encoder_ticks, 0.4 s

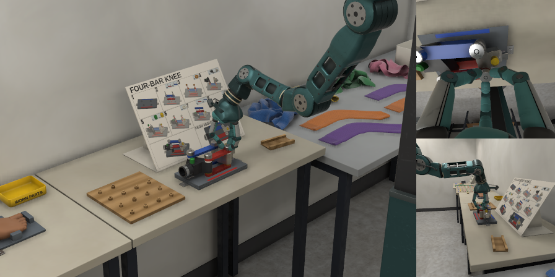R joints 14 25 71 35 -76 119, 559 -60 96, 0 0 -100, -71 -70 0, 18, tips 0 -17 151, 15 9 151, -16 9 151. Torso joints 832. Base. Camera -598 1562 1052, 55 -72 -42, -80 -60 -1
2213,2338,2853,2444,1185,3398,18,0,-17,151,15,9,151,-16,9,151,832,0,0,2048

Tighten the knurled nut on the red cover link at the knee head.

2213,2340,2852,2446,1182,3392,20,0,-18,151,16,9,151,-17,9,152,832,0,0,2048
